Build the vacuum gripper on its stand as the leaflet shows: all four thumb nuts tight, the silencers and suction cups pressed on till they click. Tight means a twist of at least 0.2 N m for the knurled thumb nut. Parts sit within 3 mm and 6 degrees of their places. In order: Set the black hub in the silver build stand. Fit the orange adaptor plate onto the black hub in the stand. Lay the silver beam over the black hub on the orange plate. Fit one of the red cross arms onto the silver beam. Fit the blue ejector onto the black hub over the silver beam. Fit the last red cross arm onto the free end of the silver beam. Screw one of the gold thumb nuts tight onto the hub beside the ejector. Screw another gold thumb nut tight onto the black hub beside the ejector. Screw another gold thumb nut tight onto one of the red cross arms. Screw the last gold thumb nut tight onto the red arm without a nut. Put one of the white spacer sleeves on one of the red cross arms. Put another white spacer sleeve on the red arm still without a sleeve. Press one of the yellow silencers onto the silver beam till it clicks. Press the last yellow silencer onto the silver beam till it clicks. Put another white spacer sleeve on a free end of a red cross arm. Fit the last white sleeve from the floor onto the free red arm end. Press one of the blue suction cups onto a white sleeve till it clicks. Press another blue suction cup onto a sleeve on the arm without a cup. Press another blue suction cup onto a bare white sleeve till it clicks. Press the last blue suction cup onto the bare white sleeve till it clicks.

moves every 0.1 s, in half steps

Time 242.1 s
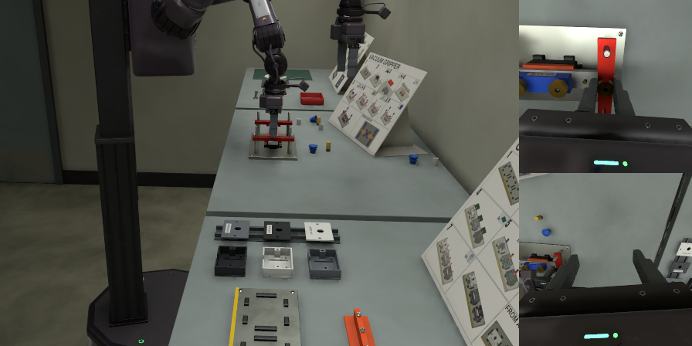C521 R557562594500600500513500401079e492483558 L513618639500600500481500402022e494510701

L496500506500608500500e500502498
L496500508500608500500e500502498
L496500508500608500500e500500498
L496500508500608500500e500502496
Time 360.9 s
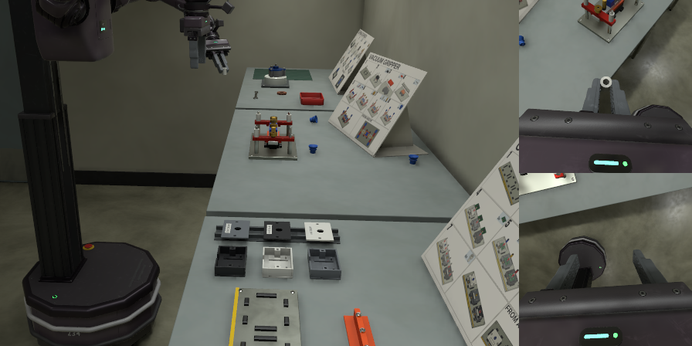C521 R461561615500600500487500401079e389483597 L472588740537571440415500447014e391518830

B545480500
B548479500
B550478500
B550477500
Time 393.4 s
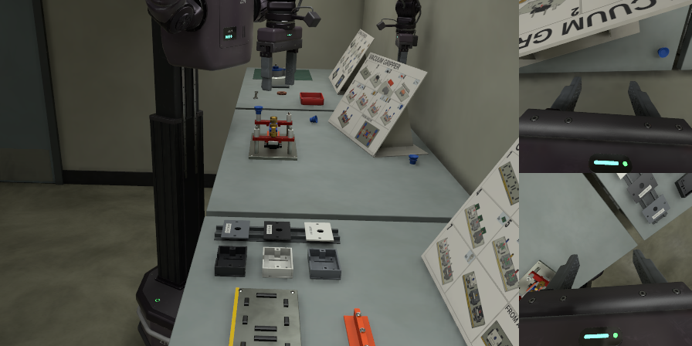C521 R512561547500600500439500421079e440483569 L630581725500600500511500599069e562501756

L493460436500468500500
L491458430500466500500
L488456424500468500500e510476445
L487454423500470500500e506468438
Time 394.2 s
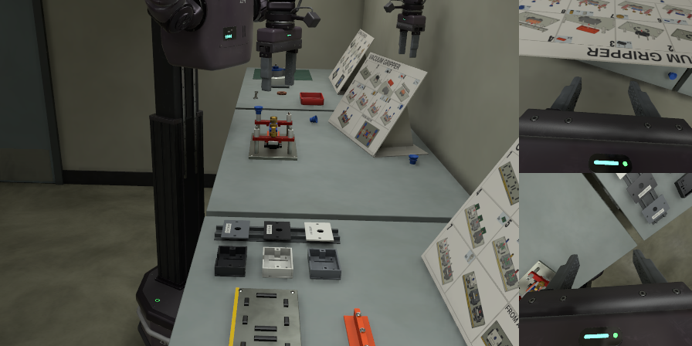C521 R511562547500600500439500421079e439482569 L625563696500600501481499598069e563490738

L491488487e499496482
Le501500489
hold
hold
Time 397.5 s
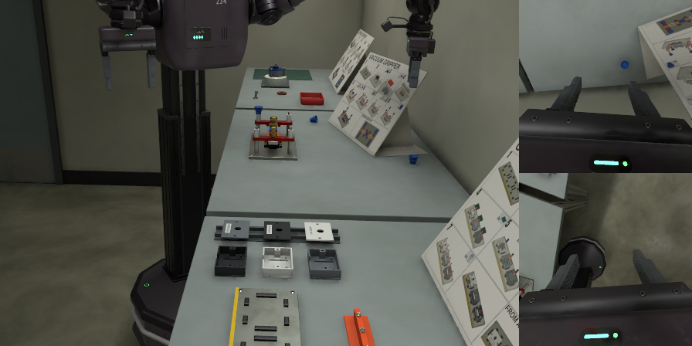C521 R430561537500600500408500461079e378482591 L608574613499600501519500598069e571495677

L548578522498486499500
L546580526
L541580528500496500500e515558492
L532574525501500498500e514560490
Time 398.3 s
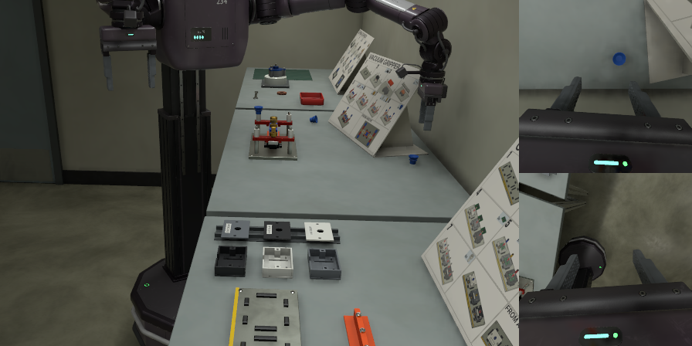C521 R430561537500600500408500461079e378482592 L622604620499600501512500599069e577515676

hold
hold
hold
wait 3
L496498501
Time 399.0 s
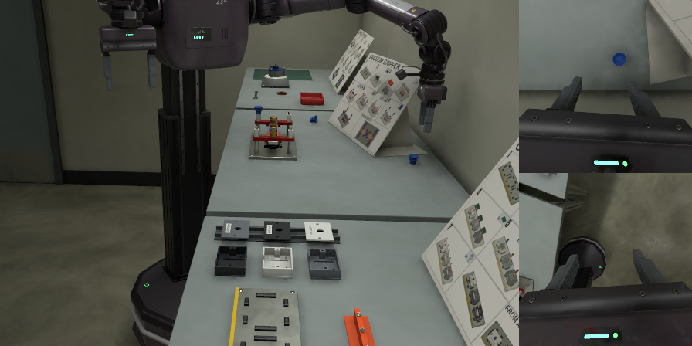C521 R430561537500600500408500461079e378482592 L622605620500600500512500599069e577515676

hold
hold
L497498503
hold
L492492506500504500500
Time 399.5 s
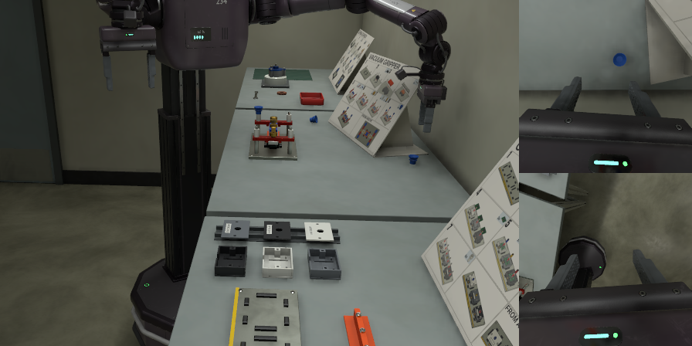C521 R430561537500600500408500461079e378482592 L622605620500600500513500599069e577515676

L482482511500508500500
L467472518498512499500
L451466528498518499500
L439460537500524500500
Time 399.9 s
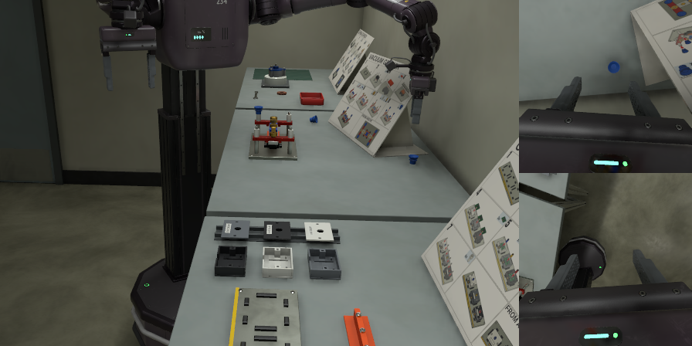C521 R430561537500600500408500461079e378482592 L614599624500600500524500597069e579512686

L432458541500528500500
L430462540500528500500e500484557
L435468538502526501500e498490544
L448476531501520503500
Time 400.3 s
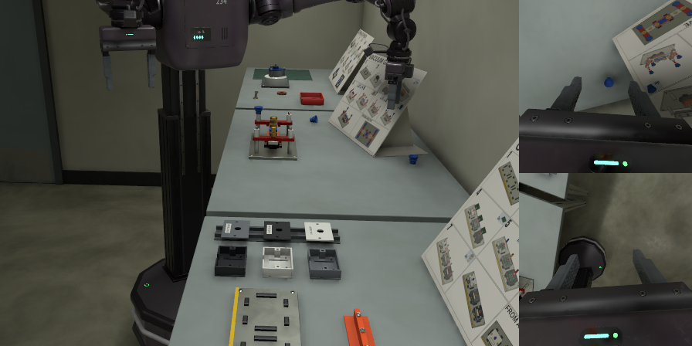C521 R430561538500600500408500461079e378483591 L600591633500600500544500590069e579509701

L463484524499514502500
L478490516500508500500
L489496509502504501500
hold
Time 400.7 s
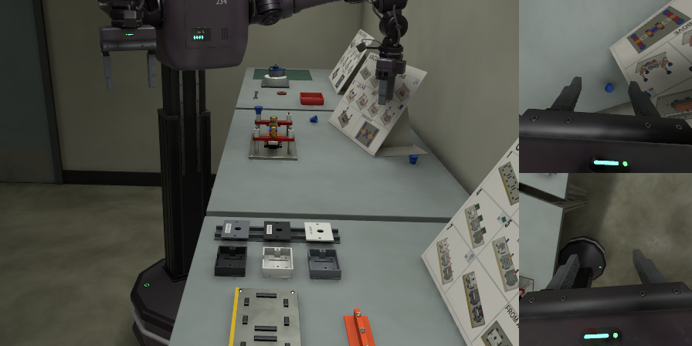C521 R430561537500600500408500461079e378483591 L596589635500600500549500587069e579510706

hold
hold
hold
B500500503
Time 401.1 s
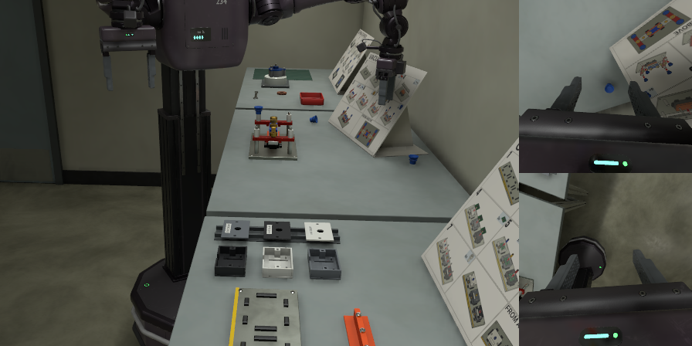C521 R430561537500600500408500461079e378483591 L596590635500600500549500587069e579510706

B500498510
B499496522
B499494533
B499492543
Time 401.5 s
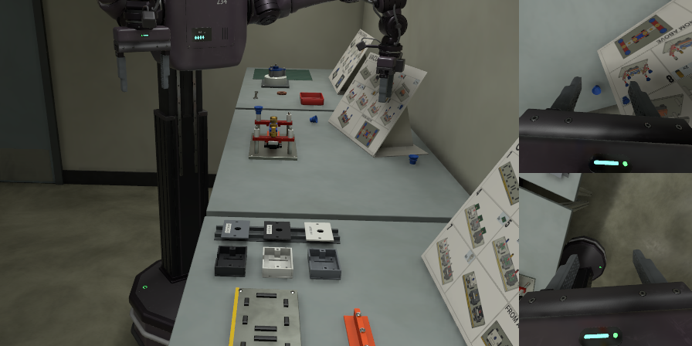C521 R440561536500600500411500454079e383483587 L597590646500600500542500591069e576510714

B499490552
B499489561
B499488567
B499487572
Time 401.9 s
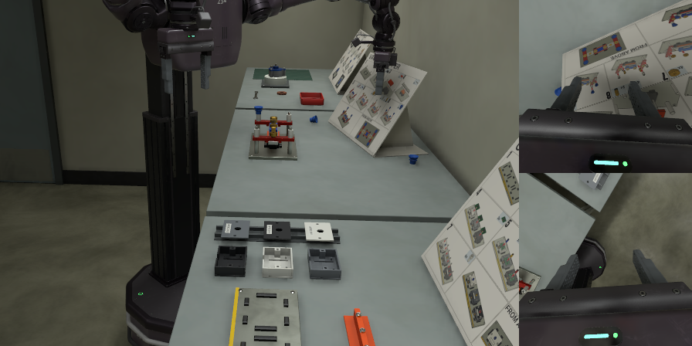C521 R465561535500600500422500438079e398483574 L598590674500600500523500597069e565510734

B499486575
B499485577
B499486576
L497498500 B499487574
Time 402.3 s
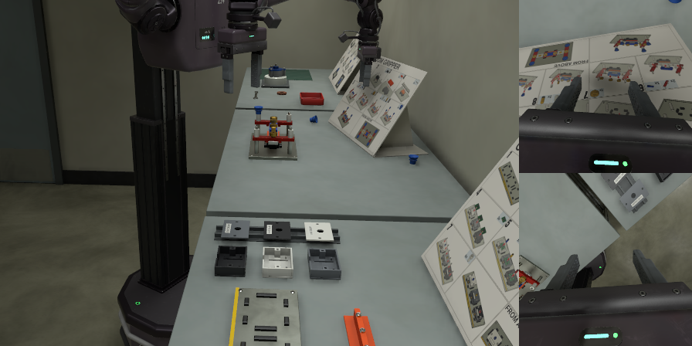C521 R495561540500600500438500421079e420483563 L591589706500600500500500600069e545510758

B499487570
B499488565
B500489558
B500491549
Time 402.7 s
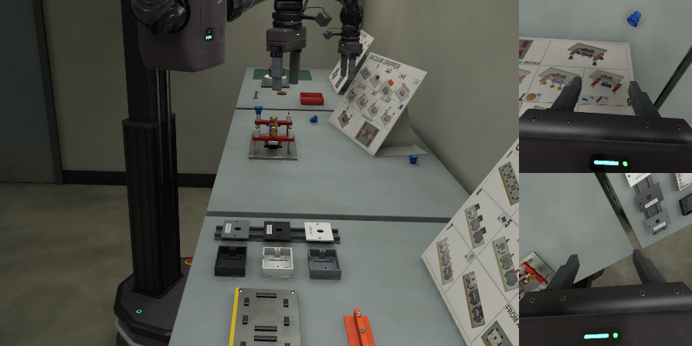C521 R518561550500600500455500411079e441483557 L581590731500600500480500598069e524510773

B499493540
B499495530
B499497518
B500499507
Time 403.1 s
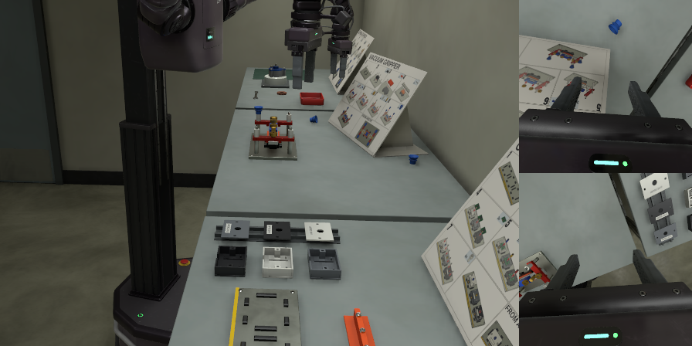C521 R526561555500600500462500408079e451483556 L575590741500600500473500596069e513510779

hold
hold
hold
hold
hold
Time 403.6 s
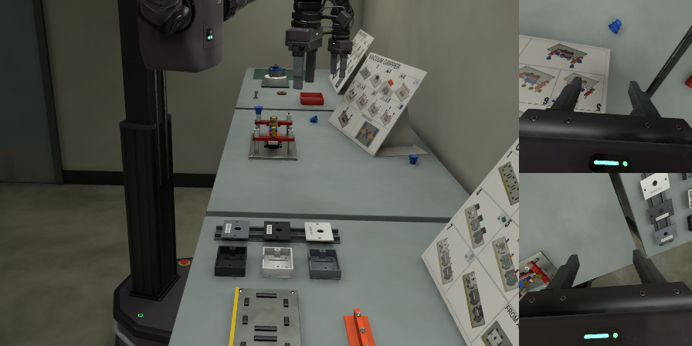C521 R527562555500600500462500408079e452483556 L575590741500600500473500596069e513510779

L495510516500512500500
L497522533500526500500
L497530542500532500500
L497532542500534500500
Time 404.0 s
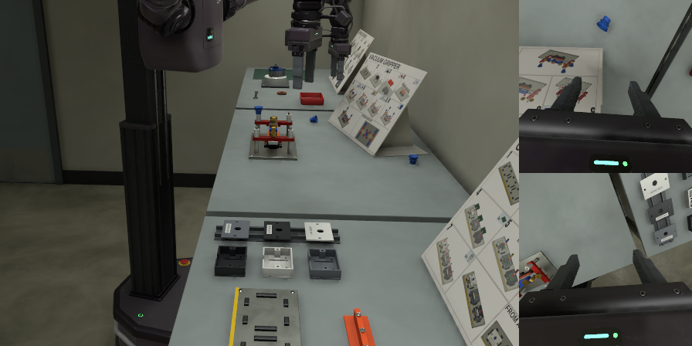C521 R526561555500600500462500408079e452483556 L575594747499600500489500599069e511512781

L498534539499534498500
L498536537499536498500
L499538534502536499500
L500542531502534499500
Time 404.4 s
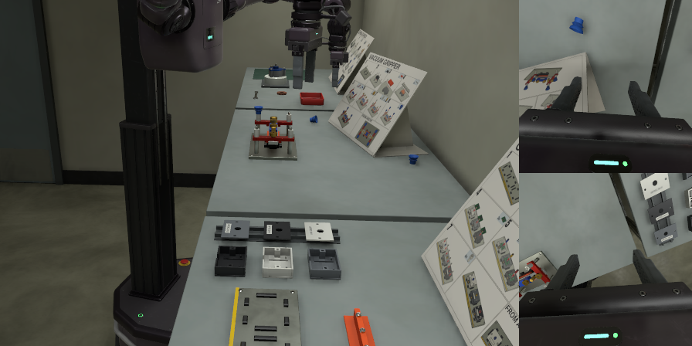C521 R526561555500600500462500408079e452483556 L575602755500600500516500599069e509516784

L501540524500526500500
L499532516500518500500
L496518506
L496504502
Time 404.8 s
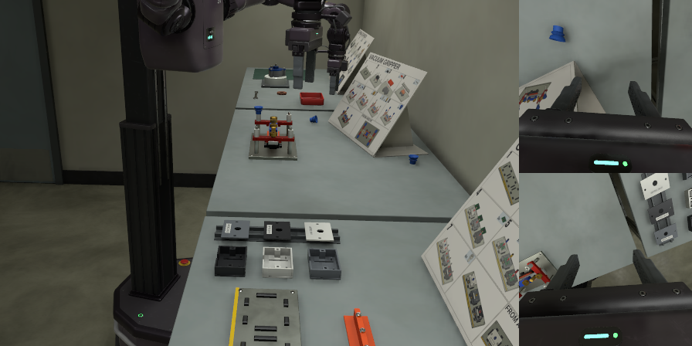C521 R527561555500600500462500408079e452483556 L575610759499600500530500595069e510517784

hold
hold
L497492486
L498488470
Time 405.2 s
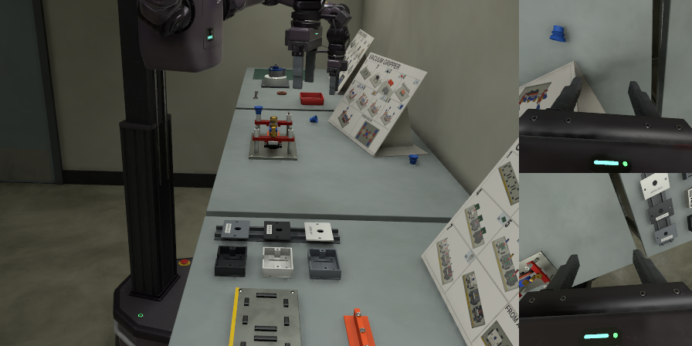C521 R526561555500600500462500408079e452483556 L575609758500600500530500595069e510517783

L496486448
L495484428
L497482414
L496482403
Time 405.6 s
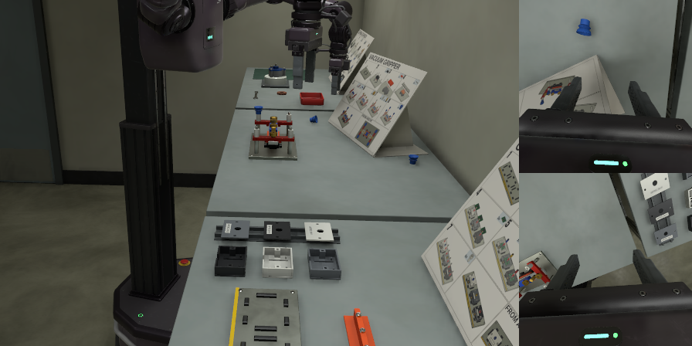C521 R527561555500600500462500408079e452483556 L575606743500600500530500595069e515515779

L496484399500502500500
L495484402
L497484401e543480447
L498484403497502499500e542478441
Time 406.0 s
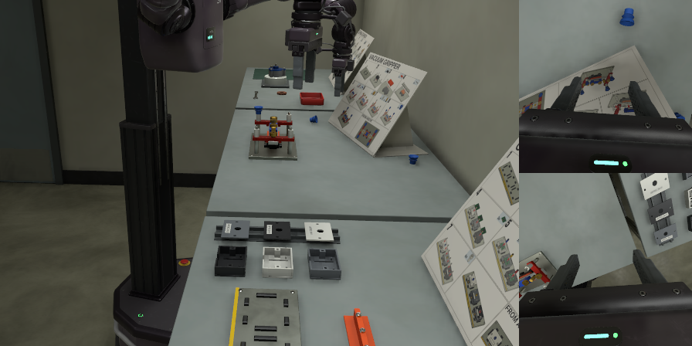C521 R527561555500600500462500408079e452482556 L575603721500600500531500595069e524511769

L498484403499504498500
L498486404500506500500
L500488412498506501500
L501490423498506501500
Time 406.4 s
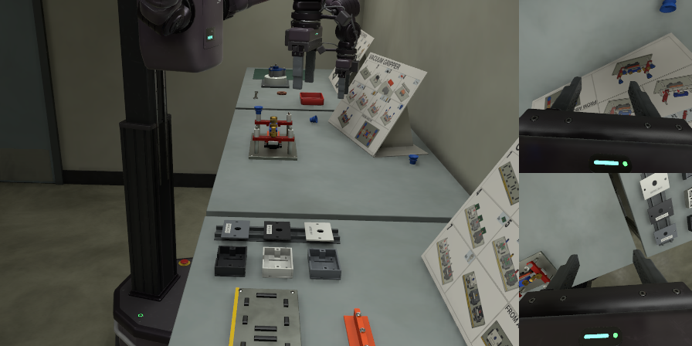C521 R526562554500600500462500408079e451483556 L575600700500600500534500594069e532509756

L501492444500506500500
L499494462
L500496482499502498500
L498498496
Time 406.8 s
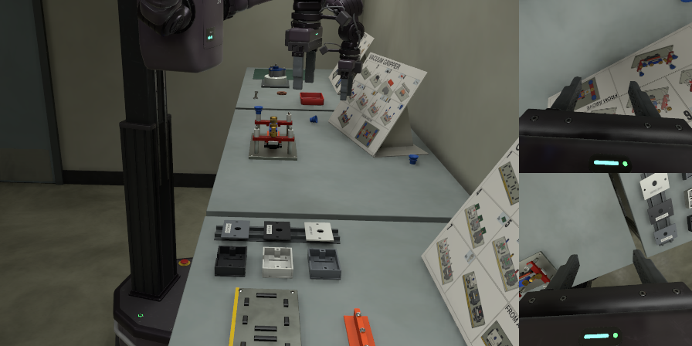C521 R526562554500600500462500408079e451483556 L576599690500600500537500593069e535508749

hold
hold
hold
hold
L499498503
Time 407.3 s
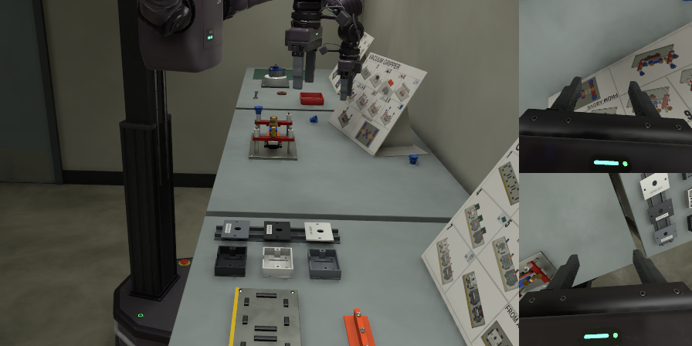C521 R526562554500600500462500408079e451483556 L576599690500600500537500593069e535508749

L500500504
hold
hold
L498498501
hold
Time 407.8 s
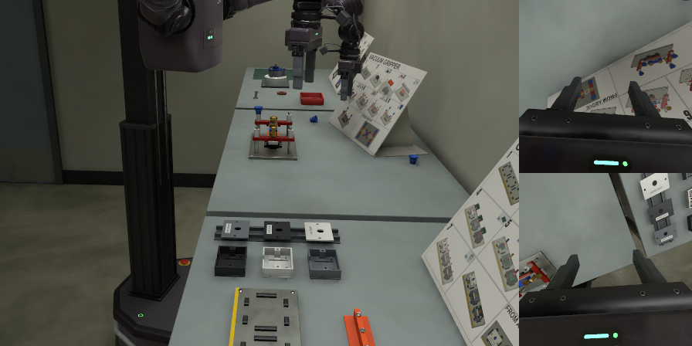C521 R526561555500600500462500408079e451483556 L576599691500600500537500593069e535508749

B501502495
B504509482
B508518464
B512525450
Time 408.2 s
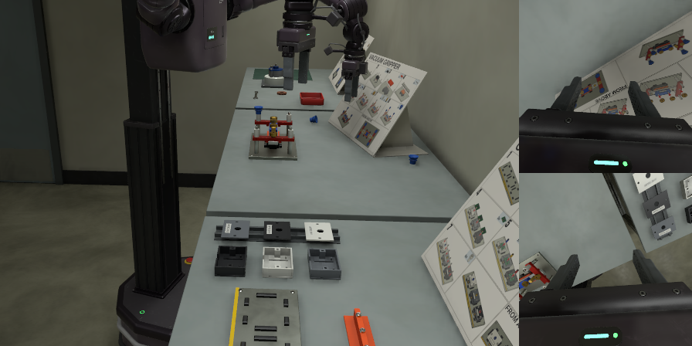C521 R520562551500600500455500411079e448483559 L580599684500600500545500590069e542508746

B514528443
B514528443
B512524450
B509517464
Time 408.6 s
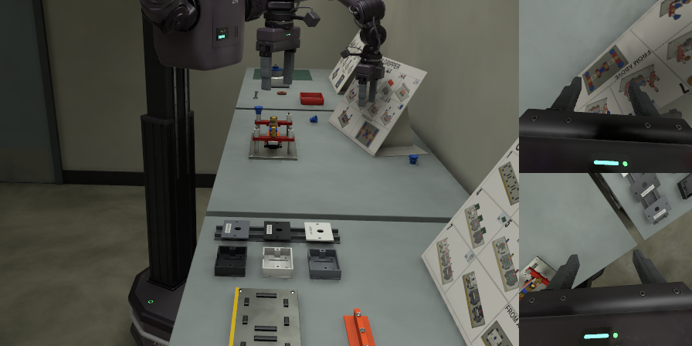C521 R510561549500600500441500419079e438483567 L590600669500600500558500581069e562508736

B505508482
hold
hold
hold
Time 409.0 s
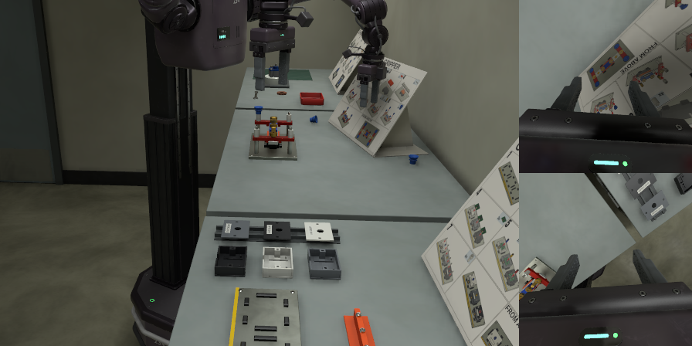C521 R507561548500600500440500420079e435483569 L590599667500600500560500580069e565508734

hold
hold
hold
hold
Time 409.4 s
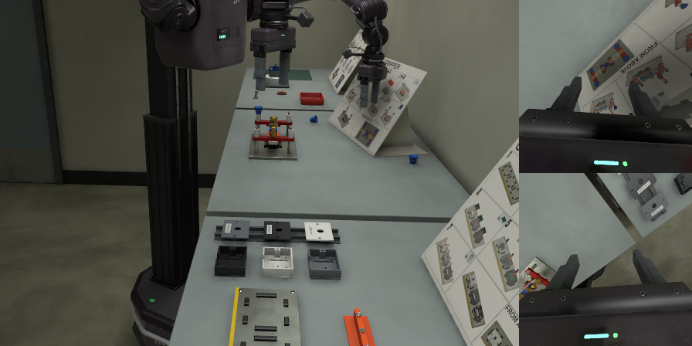C521 R508562548500600500440500420079e436483569 L591600667500600500560500580069e565508734

hold
L495498486500504500500
L493498468500508500500
L490496447500510500500
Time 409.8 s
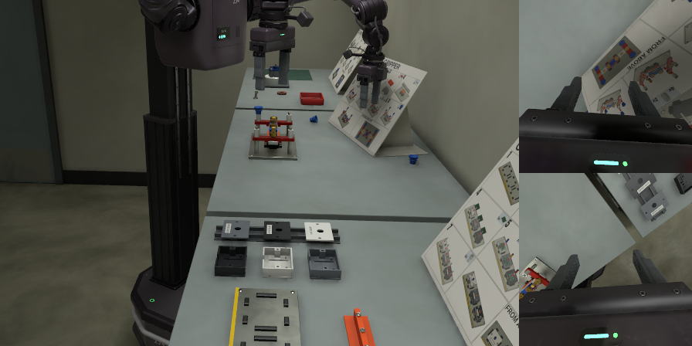C521 R508561548500600500440500420079e436483569 L590599662500600500563500578069e566508731

L488494430500510500500
L488494417500508500500
L485494408500506500500e486490403
L484494407499504499500e477486400
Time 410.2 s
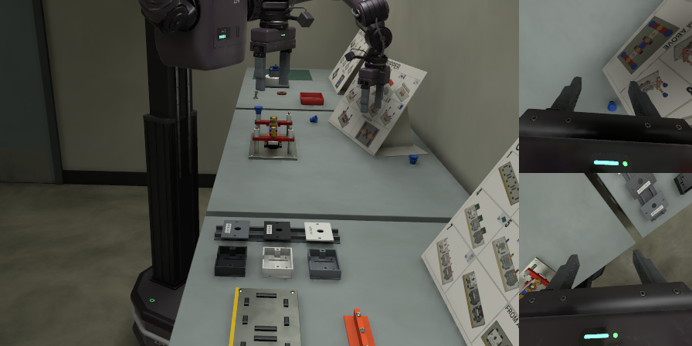C521 R508562548500600500440500420079e436482569 L587598643500600500567500574069e564507713

L487494407499504499500e472498399
L489498419499504499500e471512408
L490502431e471516419
L493508453500502500500
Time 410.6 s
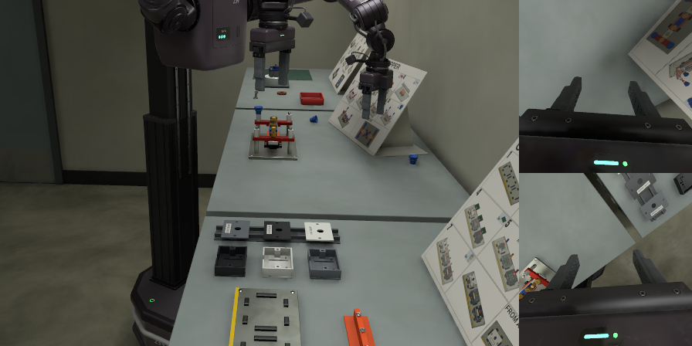C521 R508562548500600500440500420079e436483569 L585599625500600500569500572069e558508694

L495510470
L498506489
L499502501
hold
